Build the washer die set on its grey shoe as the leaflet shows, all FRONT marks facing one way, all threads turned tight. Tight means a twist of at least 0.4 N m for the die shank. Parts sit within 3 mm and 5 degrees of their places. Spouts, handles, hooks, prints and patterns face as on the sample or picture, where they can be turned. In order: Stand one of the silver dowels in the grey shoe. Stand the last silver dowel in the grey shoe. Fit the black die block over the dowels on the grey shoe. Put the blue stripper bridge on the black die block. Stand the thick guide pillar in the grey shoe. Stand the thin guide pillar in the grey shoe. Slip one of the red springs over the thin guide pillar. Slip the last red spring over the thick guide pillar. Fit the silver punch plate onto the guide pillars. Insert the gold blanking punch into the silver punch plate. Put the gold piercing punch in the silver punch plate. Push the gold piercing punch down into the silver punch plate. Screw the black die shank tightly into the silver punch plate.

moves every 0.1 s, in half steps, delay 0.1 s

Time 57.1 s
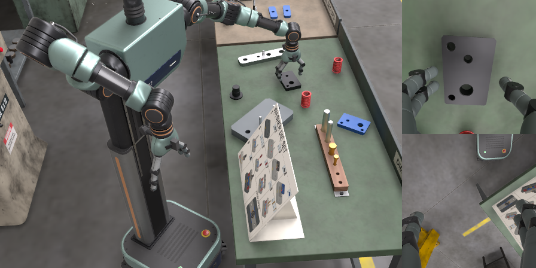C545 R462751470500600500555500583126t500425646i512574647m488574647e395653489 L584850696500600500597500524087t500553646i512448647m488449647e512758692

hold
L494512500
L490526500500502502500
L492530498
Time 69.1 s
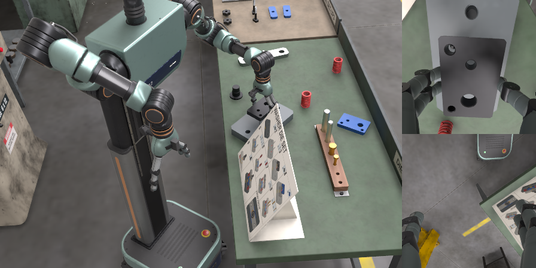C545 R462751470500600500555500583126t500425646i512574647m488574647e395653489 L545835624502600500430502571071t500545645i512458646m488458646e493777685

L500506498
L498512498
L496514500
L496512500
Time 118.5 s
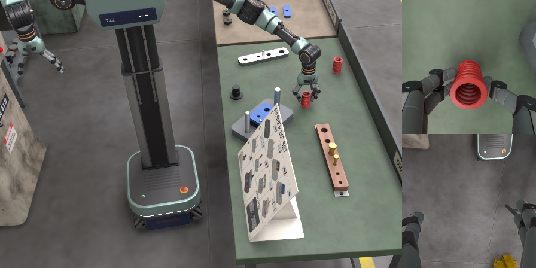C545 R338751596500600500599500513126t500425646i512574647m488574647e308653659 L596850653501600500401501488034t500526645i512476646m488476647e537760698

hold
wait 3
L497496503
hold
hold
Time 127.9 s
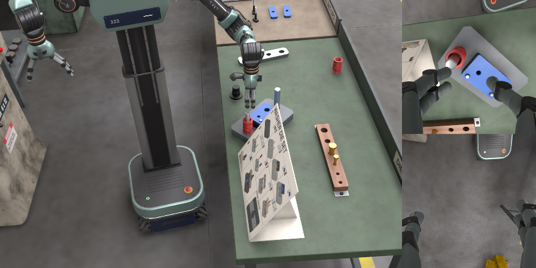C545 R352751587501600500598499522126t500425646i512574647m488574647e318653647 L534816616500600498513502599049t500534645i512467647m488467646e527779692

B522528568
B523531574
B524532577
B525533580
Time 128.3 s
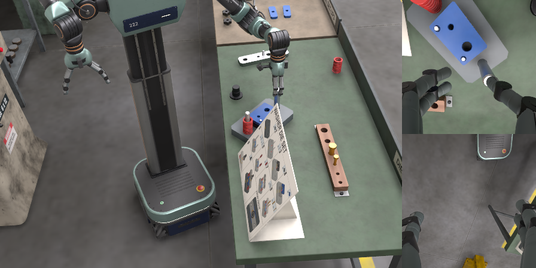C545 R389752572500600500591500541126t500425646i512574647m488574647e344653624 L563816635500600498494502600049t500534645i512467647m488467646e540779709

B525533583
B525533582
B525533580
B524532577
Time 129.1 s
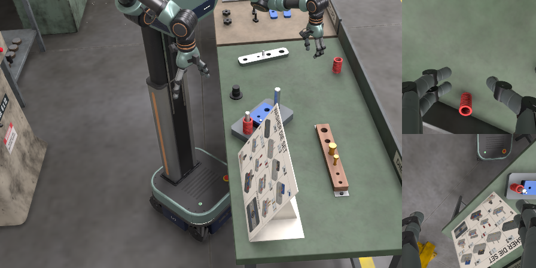C545 R481751566500600500565500576126t500425646i512574647m488574647e416653594 L609817698500600498451502587049t500534645i512467647m488467646e556779755

B512514537
B509510526
B506506516
hold
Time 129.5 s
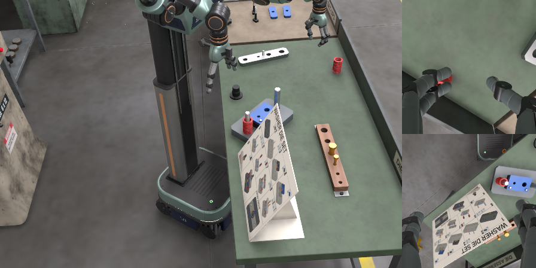C545 R502751572500600500556500583126t500425646i512574647m488574647e436654591 L616817717501600498442502581049t500534645i512467647m488467646e556779768

hold
hold
hold
hold
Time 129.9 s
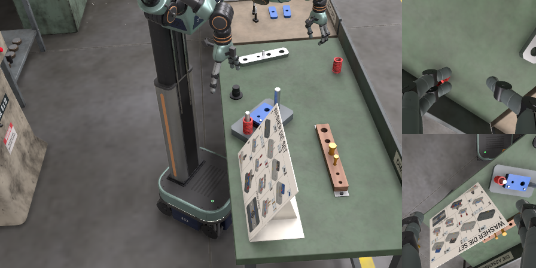C545 R505751572500600500555500584126t500425646i512574647m488574647e438653591 L616816719501600498440502580049t500534645i512467647m488467646e556779769

hold
L520514499500506500500
L542528491500514500500
L577536482500520500500
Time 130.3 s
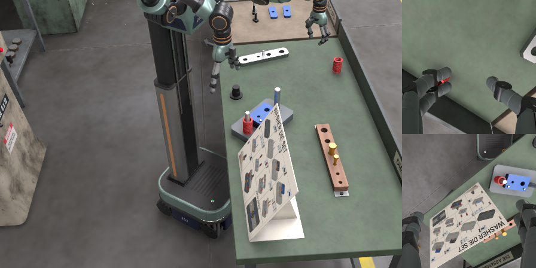C545 R505751572500600500555500584126t500425646i512574647m488574647e438653591 L616817719501600498441502580049t500534645i512467647m488467646e557780767

L603538477500524498500
L605550477500524498500
L591564481502522498500
L554562490502516498500
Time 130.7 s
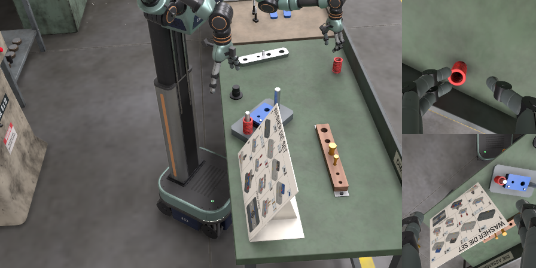C545 R505751572500600500555500584126t500425646i512574647m488574647e438653591 L636827715500600498455502589049t500534645i512467647m488467646e565780749

L524554497500510498500
L504532504
hold
hold
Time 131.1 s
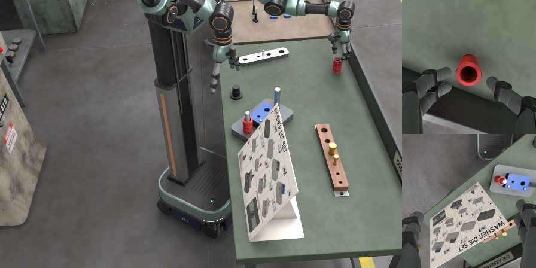C545 R505751572500600500555500584126t500425646i512574647m488574647e438654591 L644838713499600498462501593049t500534645i512467647m488467646e569778741

L498498500500500498500
hold
L500500500
L498514500
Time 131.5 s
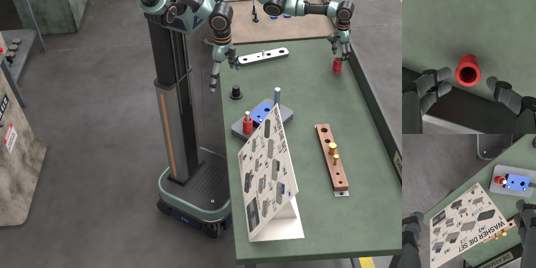C545 R505751572500600500555500584126t500425646i512574647m488574647e438653591 L644838713500600498462502593049t500534645i512467647m488467646e569778741

L496530498
L494542498
L496544500
L498538502
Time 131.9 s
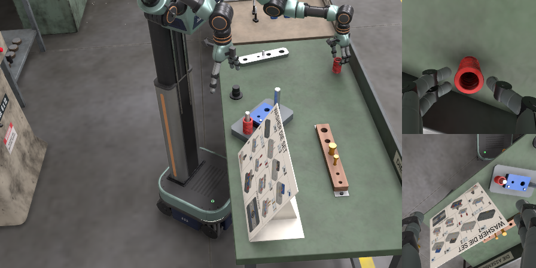C545 R505751572500600500555500584126t500425646i512574647m488574647e438653591 L644844713500600499462502593049t500534645i512467647m488467646e569778740

L498524502
L498512502
L498504502
hold
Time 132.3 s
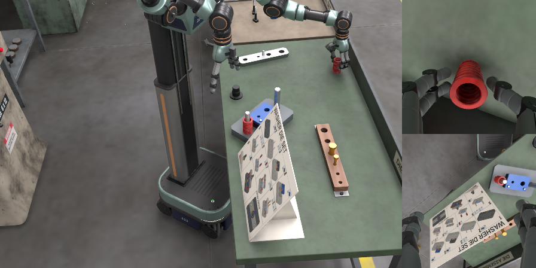C545 R505751572500600500555500584126t500425646i512574647m488574647e438653591 L644850713500600498462502593049t500534645i512467647m488467646e569778738

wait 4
L498498502
hold
hold
Lt500496500i500505500m500504500
hold
Lt500496500i500505500
Lt500496500i500505500m500504500
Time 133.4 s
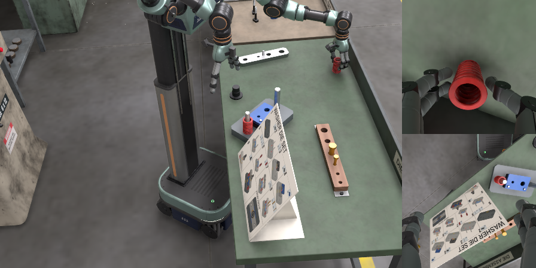C545 R505751572500600500555500584126t500425646i512574647m488574647e438653591 L644850713500600498462502593044t500531645i512470647m488469646e569778738

Lt500496500i500505500m500504500
Lt500496500i500505500m500504500
Lt500501500i500501500m500504500
Lm500504501
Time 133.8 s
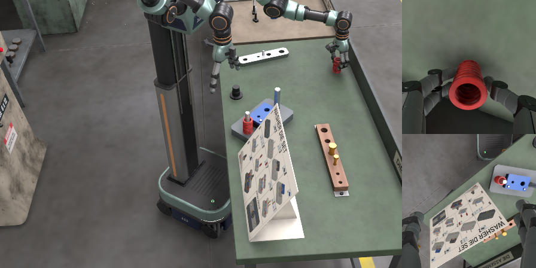C545 R505751572500600500555500584126t500425646i512574647m488574647e438653591 L644850713500600498462502593038t500528645i512474647m488473646e569778738

Lt500498500i500502499m500501500
Lt500489498i500508498m500505499
Lt500482495i500513497m500509497
Lt500484495m500510497
Lt500484495i500513497m500511497
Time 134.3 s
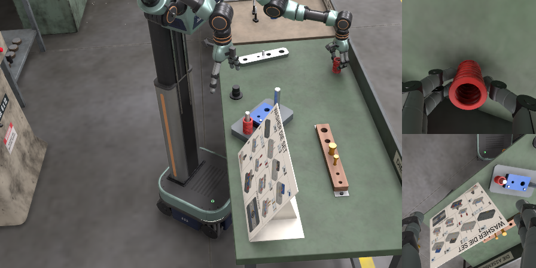C545 R505751572500600500555500584126t500425646i512574647m488574647e438653591 L644850713500600499462502593034t500526645i512475647m488476646e569778738

Li500514496
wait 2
L498472500
L496444496
L495414482500496498500t500484495m500512497
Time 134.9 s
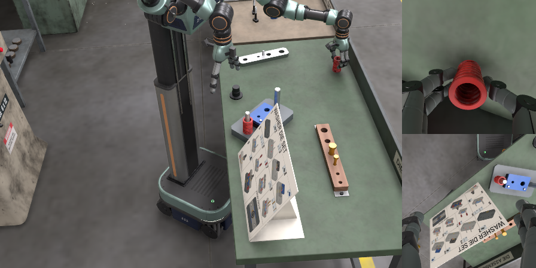C545 R505751572500600500555500584126t500425646i512574647m488574647e438654591 L644849713500600498462502593033t500526645i512475647m488476646e569778738

L489398464500494500500t500483494i500515495m500512496
L484394439500492500500t500481494i500517495m500514496
L481408417500492500500t500479492i500518494m500516495
L479422403500490500500
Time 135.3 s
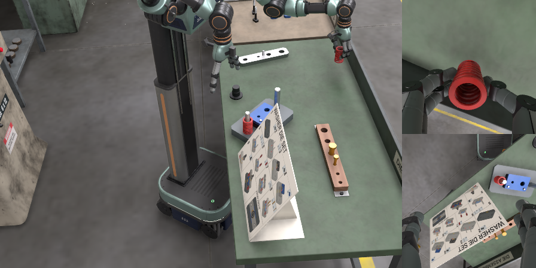C545 R505751572500600500555500584126t500425646i512574647m488574647e438653591 L642827703501600499458502591033t500526645i512476646m488476646e569778738

L477430403500490502500
L481434417500490502500
L486442446500492500500
L491456474
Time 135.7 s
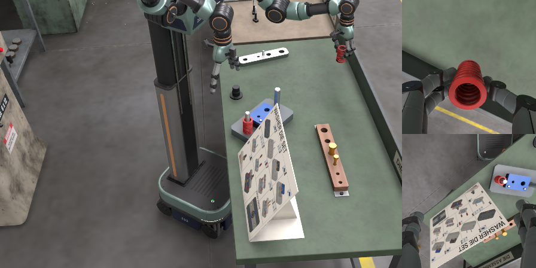C545 R505751571500600500555500584126t500425646i512574647m488574647e438653591 L638813685501600499452501588033t500526645i512476646m488476646e570776723

L494474494500498500500
L498486502
hold
hold
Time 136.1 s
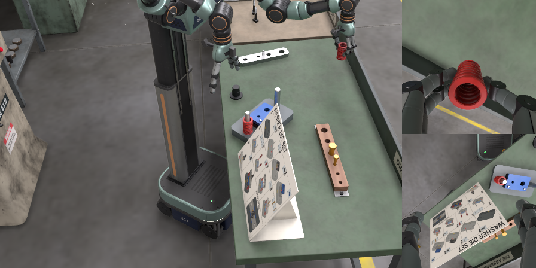C545 R505751572500600500555500584126t500425646i512574647m488574647e438654591 L638809682501600499450501587033t500526645i512476646m488476646e570774719

hold
B500499500
B497495500
B493486500
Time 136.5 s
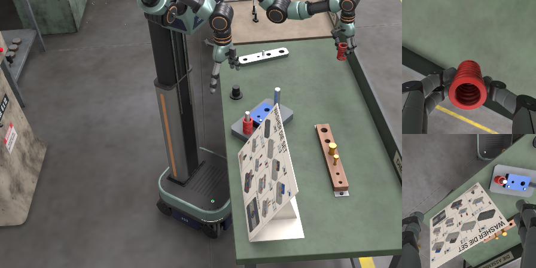C545 R505751572500600500555500584126t500425646i512574647m488574647e438654591 L638809682501600499450501587033t500526645i512476646m488476646e570774719

B487476500
L488492496 B482466500
L484490491 B478458500
B474450500
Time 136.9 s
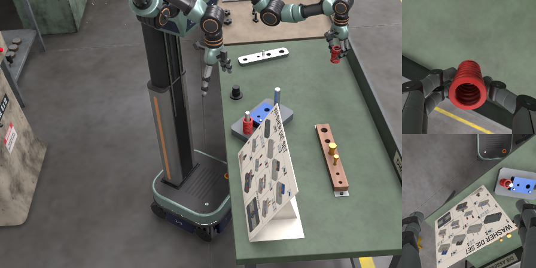C545 R495751567500600500555500584126t500425646i512574647m488574647e428654586 L628809677500600499450501587033t500526645i512476646m488476646e562775715

B471445500
B468441500
B468440500
B468440500
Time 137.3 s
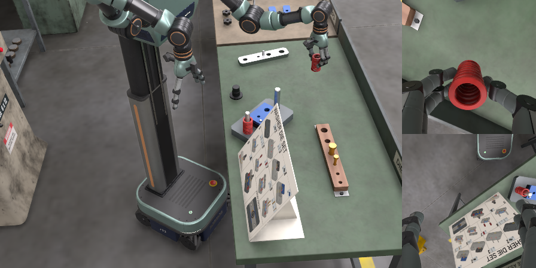C545 R471751553500600500555500584126t500425646i512574647m488574647e406654574 L603809663501600499450501587033t500526645i512476646m488476646e539775702

B468439500
B471444500
B473448500
B476455500
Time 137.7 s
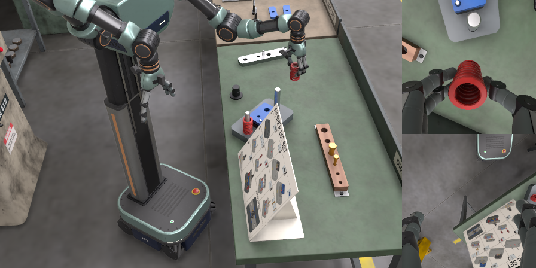C545 R446751539500600500555499584126t500425646i512574647m488574647e382654560 L578809649501600499450501587033t500526645i512476646m488476646e514774688

B480462500
B485471500
B490481500
B494490500
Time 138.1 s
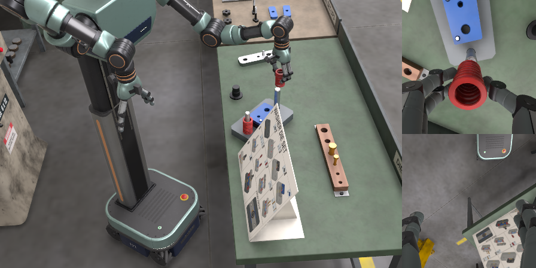C545 R431751530500600501555499584126t500425646i512574647m488574647e366653551 L563808641501600499450501587033t500526645i512476646m488476646e498774679

hold
hold
hold
hold
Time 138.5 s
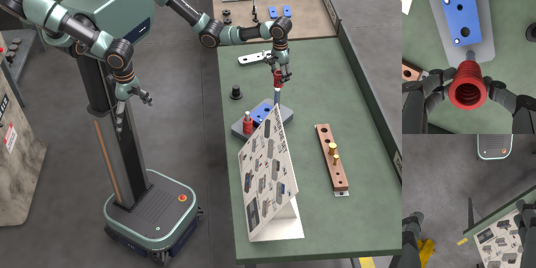C545 R431751530500600500555500584126t500425646i512574647m488574647e363653550 L563809641501600499450501587033t500526645i512476646m488476646e496774678

hold
hold
hold
hold
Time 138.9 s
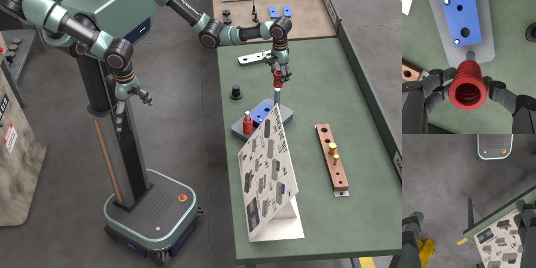C545 R430751530500600500555500584126t500425646i512574647m488574647e363654549 L562809641501600499450501587033t500526645i512476646m488476646e495775678

hold
L500508506
L498514508
L496510508
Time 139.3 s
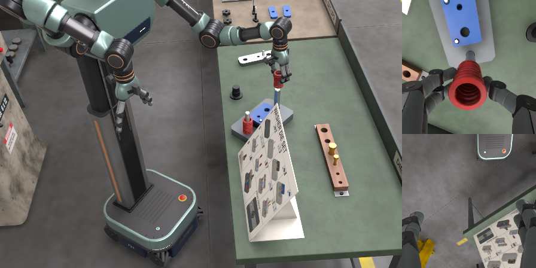C545 R430751530500600500555500584126t500425646i512574647m488574647e363654549 L563810641501600499450501587033t500526645i512476646m488476646e495775678

L498500504498500500500
hold
hold
L496504500
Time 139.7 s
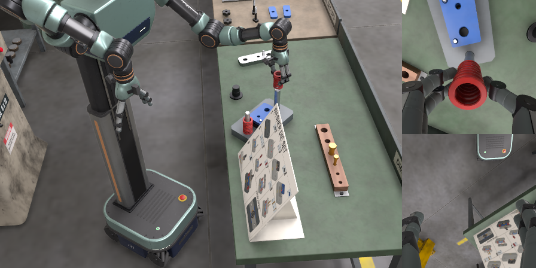C545 R430751530500600500555500584126t500425646i512574647m488574647e363654549 L563811642501600498450502587033t500526645i512476646m488476646e495775679

L496510498498500502500
L494516500
L496518502498500500500
L496530504
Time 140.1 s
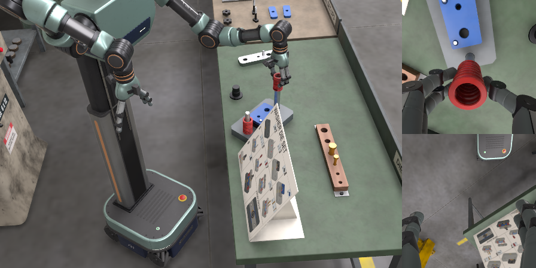C545 R430751530500600500555500584126t500425646i512574647m488574647e363654549 L562814641500600497450502587033t500526645i512476646m488476646e495776679

L498542502
L498554502
L498562502
L498564502
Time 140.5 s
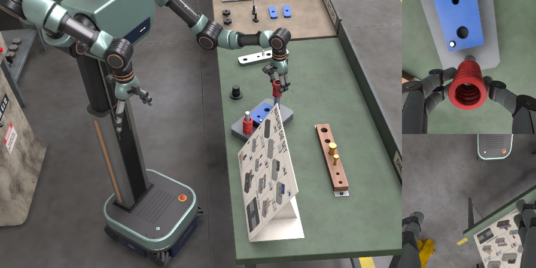C545 R430751530500600500555500584126t500425646i512574647m488574647e363654549 L562824641500600497451503587033t500526645i512476646m488476646e493777680

L498562502
L498560502
L498552502
L498536502
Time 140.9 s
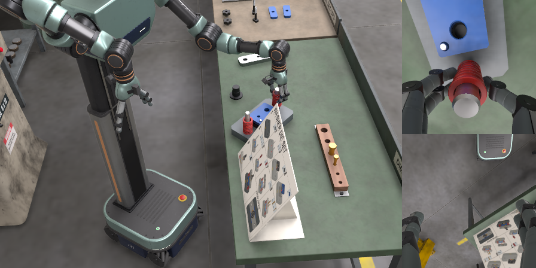C545 R430751530500600500555500584126t500425646i512574647m488574647e363654549 L562838642500600497451502587033t500526645i512476646m488476646e491779680

L498518502
hold
hold
hold
